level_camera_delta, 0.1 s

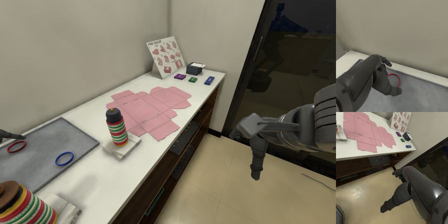R 193 289 216, 0 100 0, 0 0 100, 96, tips 15 -12 123, 21 106 124, 4 106 125, -13 107 122, -28 104 102. L -628 408 368, -5 82 58, 100 0 9, 51, tips 15 -2 125, 15 -92 125, 6 -43 74, -10 -40 66, -22 -39 60. Base. Camera 1267, 0 60 80, 100 0 0

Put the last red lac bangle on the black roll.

R500500500500500500500 L500520495499489500500t500500500i500500500m500500500r500500500l500500500 B500500500
